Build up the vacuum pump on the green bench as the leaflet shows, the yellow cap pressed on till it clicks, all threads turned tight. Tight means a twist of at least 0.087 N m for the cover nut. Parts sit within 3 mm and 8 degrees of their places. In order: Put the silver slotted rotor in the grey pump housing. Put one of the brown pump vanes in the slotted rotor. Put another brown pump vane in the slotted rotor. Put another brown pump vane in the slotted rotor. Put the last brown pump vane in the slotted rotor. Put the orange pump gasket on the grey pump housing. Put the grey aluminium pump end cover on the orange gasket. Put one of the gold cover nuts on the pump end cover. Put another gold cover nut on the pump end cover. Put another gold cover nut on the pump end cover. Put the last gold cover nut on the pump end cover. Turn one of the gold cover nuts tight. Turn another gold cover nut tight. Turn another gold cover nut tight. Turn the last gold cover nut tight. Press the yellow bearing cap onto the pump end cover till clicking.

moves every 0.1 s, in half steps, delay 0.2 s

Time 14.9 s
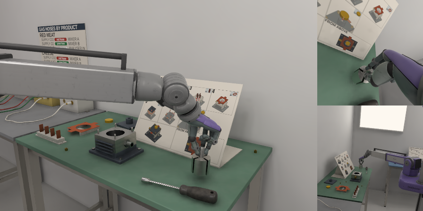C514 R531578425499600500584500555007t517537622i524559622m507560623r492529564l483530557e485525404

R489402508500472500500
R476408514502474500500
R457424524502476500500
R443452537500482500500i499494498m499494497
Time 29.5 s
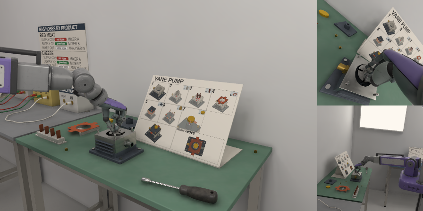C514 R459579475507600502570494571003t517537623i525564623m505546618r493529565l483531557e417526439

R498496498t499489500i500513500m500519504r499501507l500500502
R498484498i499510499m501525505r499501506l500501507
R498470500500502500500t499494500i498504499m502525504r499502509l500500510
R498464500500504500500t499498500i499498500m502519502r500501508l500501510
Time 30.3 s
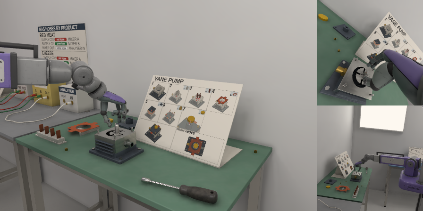C514 R458572475507600502571494570033t515526622i524573623m507576623r492531576l482531567e416521439

Ri500497500l500501502
hold
Rl500500502
hold
Rl500500501
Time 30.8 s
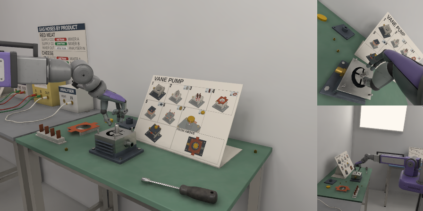C514 R459572475507600501572494569028t515526622i524569623m506569623r492532578l482532570e416520440

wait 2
Rt500499500i500502500m500499500
Rt500492502i499511501m500492497
Rt500479502i497523499m499482490
Rt500470501i496529497m500472472
Rt500472498i493524495m500478472
Ri494514496m501486476
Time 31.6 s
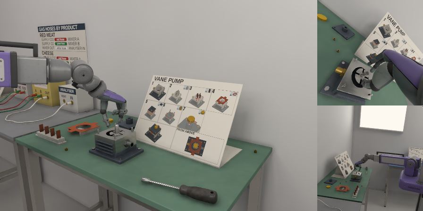C514 R459572475507600501572494569042t515514624i522584623m505556617r492532578l482532570e416520440

hold
Rm501497494
hold
R488496504502506500500t500504500i500497501
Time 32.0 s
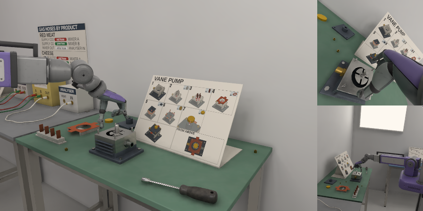C514 R459572475507600501572494569064t515491622i516603619m506537589r492532578l482532570e416520440

R469492513502518502500t500508500i500494502
R441490523502534502500t500511500i500491502
R414494533503552504500t500511500i500490502
R395496540503562504500t500511500i500491502
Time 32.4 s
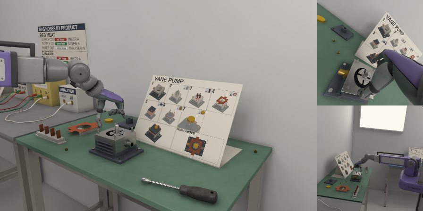C514 R455571476506600502577494564056t515496622i516599620m507536587r492532578l482532570e413520441

R391498542503566504500t500511500i500496501
R389498542501568504500t500509500i500496501
R389498542501568504500t500507500i500494501
R389498542501568504500t500505500i500491501
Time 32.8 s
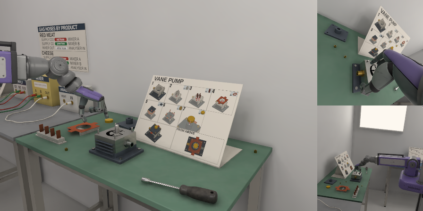C514 R436570484505600502595495529038t515510622i516590622m507536587r492532578l482532570e393519452

R389498542501568504500t500504500i500489501
R391500542501568506500t500504500i500489500
R391502542501568506500t500504500i500489500
R395516540499564506500t500505500
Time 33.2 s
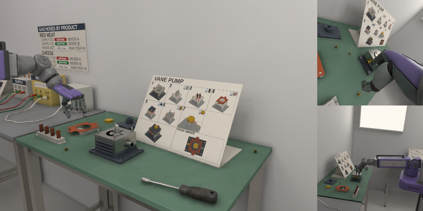C514 R415570492504600501599496485027t515516622i516580623m507536587r492532578l482532570e374519468

R404540536499558506500t500506500i500493500
R429560526499542506500t500506500i500494500
R462568514499524506500t500507500i500495500
R484554504499510504500t500504500
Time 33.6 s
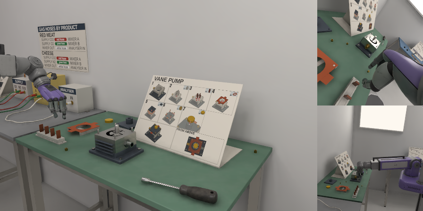C514 R396575500502600501585499447016t515522622i516569623m507536587r492532578l482532570e361521486

R496530501t500504500
Rt500502499i500497499
Rt500509497i501490498m500499498r500499497l501500499
Rt500502500i499500500m499500500r500499500l500500501
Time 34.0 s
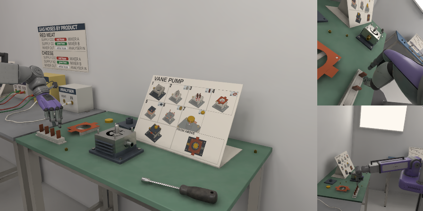C514 R392584501501600500581499441008t515527622i516565623m507536587r492532578l482532570e359529491

R501500496t500506499i500497500m500500499r500499499l501500500
R503510495t501513496i501490497m500499497r500499496l501500497
R505522493500502502500t500498501i500503501m500501501r499500500l500501501
R503528495
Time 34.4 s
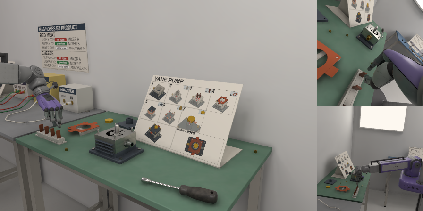C514 R392584501500600500581500441000t515533621i516561622m506536586r492531578l482532570e359529491

R501526496t499491503m500501502r500501502l500501502
Rl501500501
R502506498
R502500498
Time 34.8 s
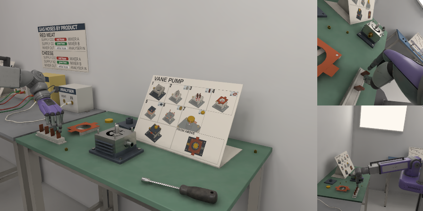C514 R393589501500600500580500441004t515531622i516564623m506536587r491531578l482532570e360533491

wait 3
Rt500502500i500498500
Rt500506500i500495499
hold
Rt500505500i500496499
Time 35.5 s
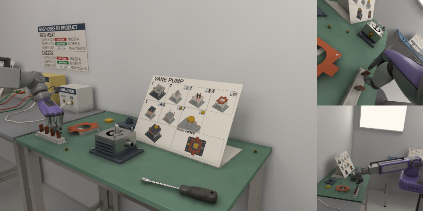C514 R393589501500600500580500441004t515531622i516564623m506536587r492532578l482532570e360534491

Rt500504500i500502500
Rt500504500
Rt500504500i499504501
Rt500505500i499504501
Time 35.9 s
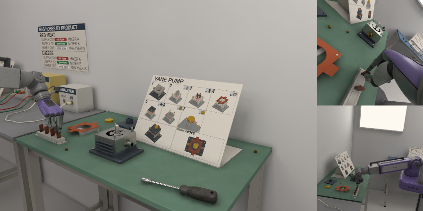C514 R393589501500600500580500441000t515537622i516561622m506536587r492532578l482532570e360534491

Rt500505500i500502501
Ri500498500
Ri501496499
Ri501495499
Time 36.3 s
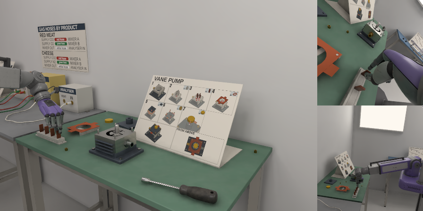C514 R393589501500600500580500441000t515540623i515565623m506537587r492532578l482532570e360534491

hold
Ri499503501
hold
hold
Ri500498500
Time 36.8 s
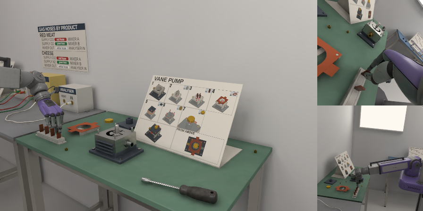C514 R393589501500600500580500441000t516540623i516561622m506537587r492532578l482532570e360534491

Ri501496499
Ri501495499
hold
Ri499504501
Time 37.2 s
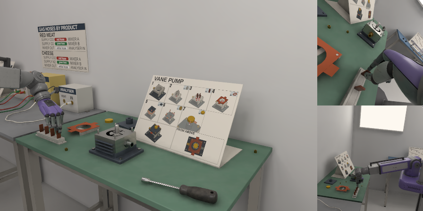C514 R393589501500600500580500441000t516540623i516561622m506537587r492532578l482532570e360534491

hold
Ri499503501
Ri500498500
Ri501496499
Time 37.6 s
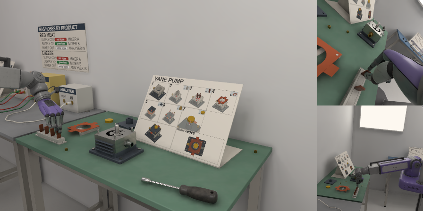C514 R393589501500600500580500441000t516540623i516563622m506537587r492532578l482532570e360534491

Ri501495499
hold
Ri499504501
hold
Ri499503501
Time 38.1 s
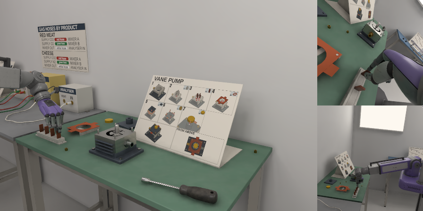C514 R393589501500600500580500441000t516540623i516559622m506537587r492532578l482532570e360534491

Ri500497500
Ri501496499
Ri501495499
hold
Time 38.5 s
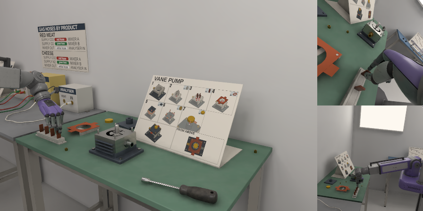C514 R393589501500600500580500441000t516540623i516562622m506537587r492532578l482532570e360534491

Ri499504501
Rt500504498i499507501
Rt500511496i500499500m500498498r500499498l500500499
Rt501513495i501493499m500498496r500499496l501499496
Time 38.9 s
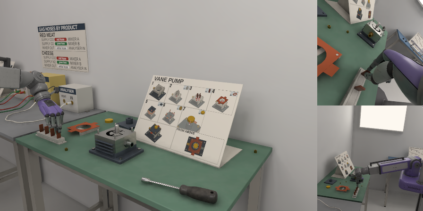C514 R393589501500600500580500441000t516540623i516559622m506537587r492532578l482532570e360534491

Rt499501500i500499500m500499500r499500500l500500501
Rt499500500i500499500r500500501
Rt500505498i501495499m500498499r499500500l500501501
Rt500510496i501490498m500498496r500499496l502500497
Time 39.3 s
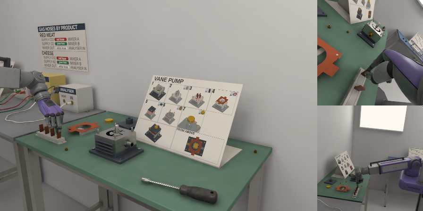C514 R393589501500600500580500441000t516543622i516560622m506537586r492531576l482531568e360534491

hold
Rt500512496i501492498m500498496r501499496l502500496
Rm500498496r500499496l501499496
Rt500512495i501493498m501498496r500499496l501499496
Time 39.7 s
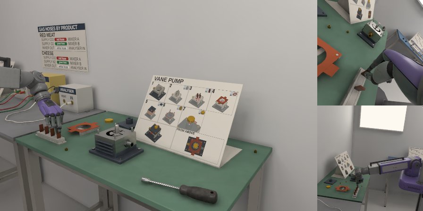C514 R393589501500600500580500441000t516542622i516557621m506537585r491531575l483532567e360534491

Rm501498496r500499496l501499496
Rm501498496r500499496l501500496
hold
Rt500511496m500498496r500499496l501500497
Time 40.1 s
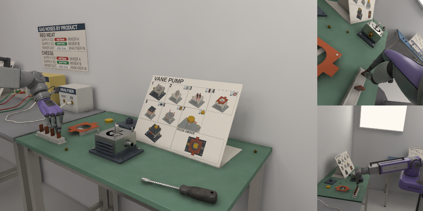C514 R393589501500600500580500441000t516542622i516557621m506536583r492529571l483530562e360534491

hold
R501498496m500498496r500500496l500500498
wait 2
Rt500512495m500499496r500500497
hold
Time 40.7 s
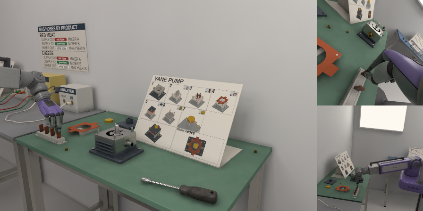C514 R393589500500600500580500441000t516542622i516557621m506535582r492528566l483531557e360534491

hold
Rt500511496m501499496
hold
Rm501499496
Rm500499496
hold
R502492498m500499496
R502484498
R502470498m500499496
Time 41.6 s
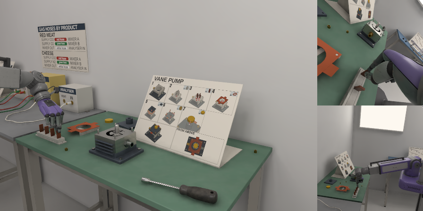C514 R393589500500600500580500441000t516542622i516557621m507535576r492528565l483531556e360534491

R500456498
R500450498
R500454498m500499498
R502466500
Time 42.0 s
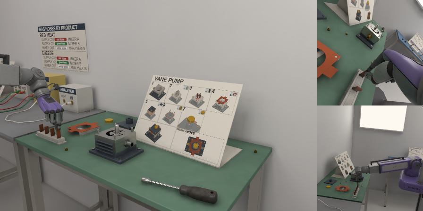C514 R393586500500600500580500441000t516542622i516557621m507534573r492528565l483531556e360530490

R502482498
R502492498
hold
Rt502512495
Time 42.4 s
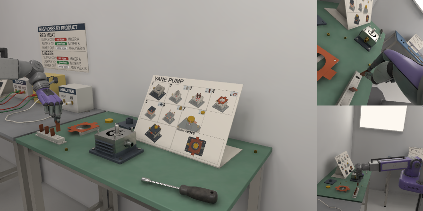C514 R393578501500600500580500441000t515542622i516557621m506533571r492528565l483531556e360524490

R500494498500498500500
R500472498500490500500
R502444498500480500500
R502412498500470500500
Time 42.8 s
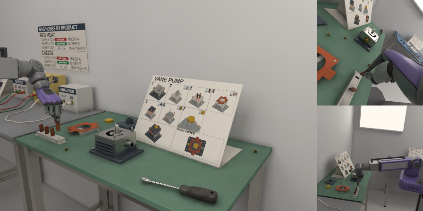C514 R393577501500600500581500441000t516542622i516557621m507533571r492528565l483531556e360524490

R507394495500462500500
R525390488500450500500
R548402481500440500500
R577432471500436500500
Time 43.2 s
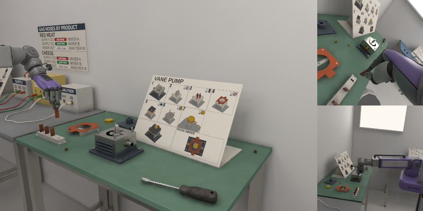C514 R394561500499600500591500459000t516542622i516557621m507533571r492528565l483531556e359512486

R598462464500436500500
R612484462498436500500
R616494461500438500500
R615498457500438500500
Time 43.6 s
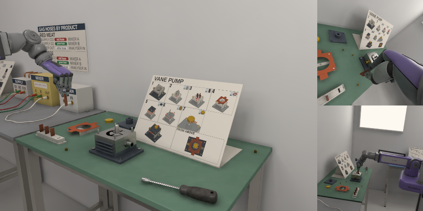C514 R408549495499600499600501499000t516542622i516557621m507533571r492528565l483531556e367501472

R614498453502440500500
R613498455502440500500
R613502457502440500500
R609512460500442500500
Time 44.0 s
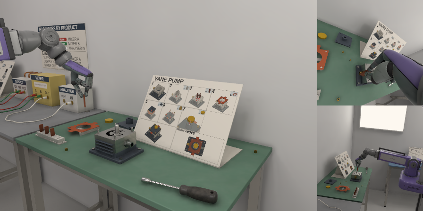C514 R429549487498600497592503538000t516542622i516557621m507533571r492528565l483531556e386500458

R598524464500450500500
R577542471500460500500
R555558478502472500500
R531566487502484500500
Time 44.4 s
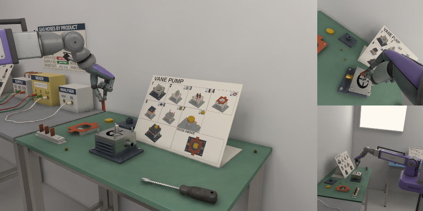C514 R449552480499600496573504569000t516542622i516557621m507533571r492528565l483531556e409501447

R515566492
R503560495500498500500
R500552498
R498532498
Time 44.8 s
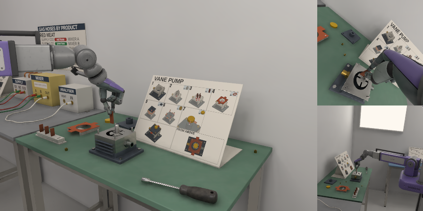C514 R455564478499600497565503576000t516542622i516557621m507533571r492528565l483531556e418511443

R498514498
hold
hold
hold
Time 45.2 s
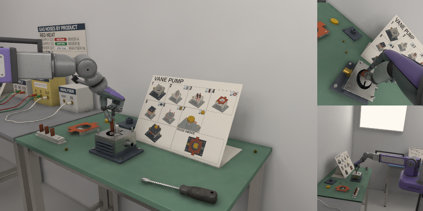C514 R455570478499600497565503576000t516542622i516557621m507533571r492528565l483531556e419517443

hold
R500498500
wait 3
R497498496502494500500
R497500496504490499500
R497504496502490500500
R500508500
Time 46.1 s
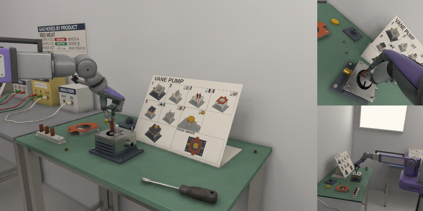C514 R454570478499600497564503577000t516542622i516557621m507533571r492528565l483531556e419517443

R500508500
R500508500
hold
hold
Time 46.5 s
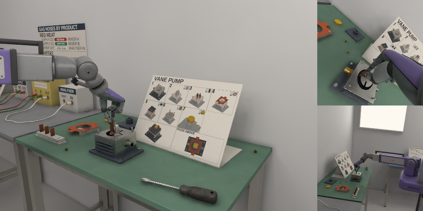C514 R454572478499600498561503579000t516542622i516557621m507533571r492528565l483531556e419518442

hold
R500514498
R500530498
R500540498
R498536498
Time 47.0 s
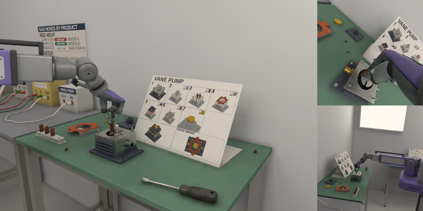C514 R454573478499600498561502579000t516542622i516557621m507533571r492528565l483531556e419519442

R498522498
hold
R500500498
hold
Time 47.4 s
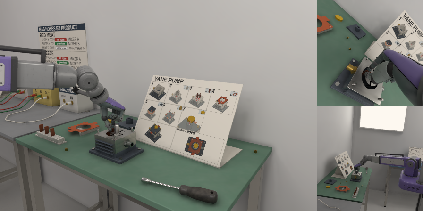C514 R454580478499600498561503579000t516542622i516557621m507533571r492528565l483531556e419525442

hold
Rt501506498i500497499r500500499
Rt500499500i500499500m500500501r499500500
Ri500501500m500500501r499500500
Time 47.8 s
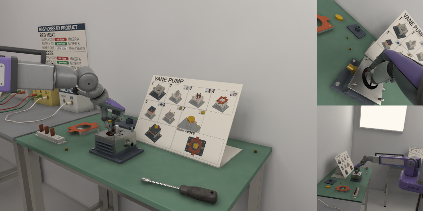C514 R454580478499600498561502579000t516542622i516557621m507533571r492528565l483531556e419525442

Rt500499500m500500499r500500499
Ri500501500m500500499r501500500
Rt500499500i500501500
Rt500495500i499505501m500500501l500500501
Rt500491499i499507501m500502505r499501505l499501505
Ri499505501m500502511r499501506l500499507
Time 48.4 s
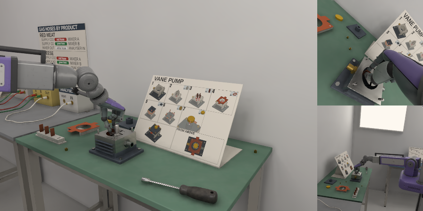C514 R454580478499600498561502579000t516540623i516560622m506533571r493528565l483531557e419525442

Ri500501500m500501510l500501509
Rt499498500m500501506r499502506l500500504
Rm500501506r499502505l500501503
Ri500499500r500501503l500501502
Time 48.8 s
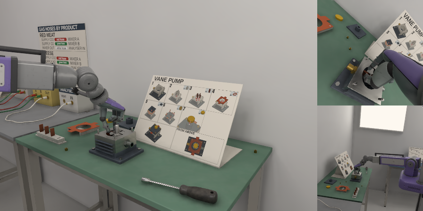C514 R454580478499600498561502579003t516532622i515565623m507535580r492529571l483530563e419525442

Rm500501504r500501503l500501502
Rl500501505
hold
Rr500500501
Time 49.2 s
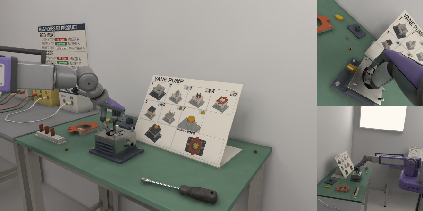C514 R454580478499600498561502579003t515531622i516564622m507536586r491531576l482531566e419525442

R500494498500502500500t500499500i500501500
R500472498500512500500
R498444500500526500500
R490414503500542498500i500501500
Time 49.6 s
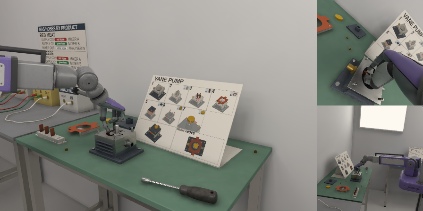C514 R454579478499600498562503579004t515531622i516564622m507536586r491532579l482532570e419525442

R477402507500554498500
R448412520500562498500
R422434532500566498500
R401464541500562498500
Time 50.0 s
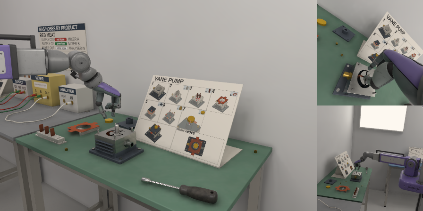C514 R452564479499600498581502558005t515530622i516565622m507536586r491531579l482532570e413514445

R393484544500558498500
R391496544500554498500
R389498544500554498500
R387500545500554500500
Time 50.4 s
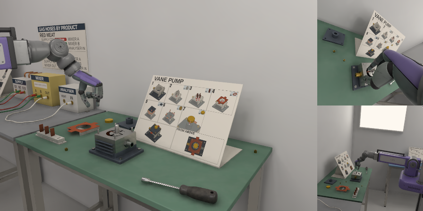C514 R434557487499600499598501521005t515530622i516565622m507536586r491531579l482532570e393507457

R389500544500552500500
R389500544500552500500
R389500544500552502500
R389504544500552502500
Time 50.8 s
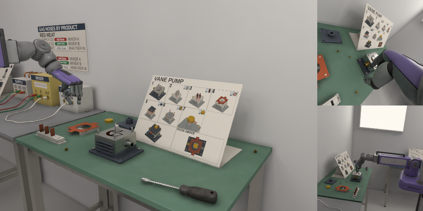C514 R413557495501600500599499487005t515530622i516565622m507536586r491531579l482532570e374507472

R391512544500552502500
R403536538498546502500
R420564532498538502500
R448592520498526502500
